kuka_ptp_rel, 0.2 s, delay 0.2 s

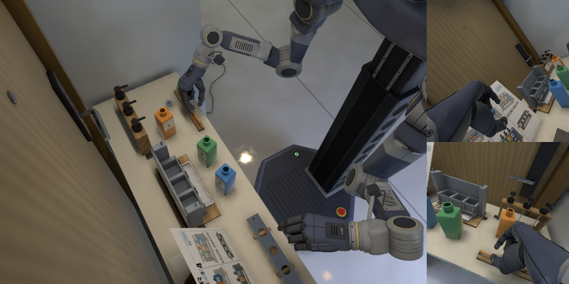R joints 84 13 -52 104 45 -84 -14, 428 -301 98, 1 40 -92, 100 -2 0, 4, tips 15 33 123, 16 60 124, 6 44 74, -10 40 66, -22 39 59. L joints 15 17 26 116 62 -98 -47, 453 240 261, 43 -35 -83, -68 48 -55, 19, tips 16 -23 124, 16 -69 124, 6 -43 74, -10 -40 65, -21 -39 59. Torso joints 629. Base. Camera 707 345 1058, -23 -44 -87, -87 49 -1

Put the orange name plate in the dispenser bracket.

R: PTP_REL {A1 -0.29, A2 -0.85, A3 -0.27, A4 -0.48, A5 -0.75, A6 0.95, A7 -0.36}
R: GRIP(6.6)
R: SET_thumb({thumb_x -1.7, thumb_y -15.3, thumb_z 5.0})
R: SET_index({index_x -3.4, index_y 14.4, index_z 5.0})
R: SET_middle({middle_x 0.0, middle_y 0.0, middle_z 2.2})
R: SET_ring({ring_x 0.0, ring_y -0.6, ring_z 2.4})
R: SET_little({little_x 0.9, little_y -1.0, little_z 2.3})
L: PTP_REL {A1 1.16, A2 0.33, A3 0.65, A4 -0.96, A5 1.12, A6 -1.40, A7 -1.74}
L: GRIP(25.9)
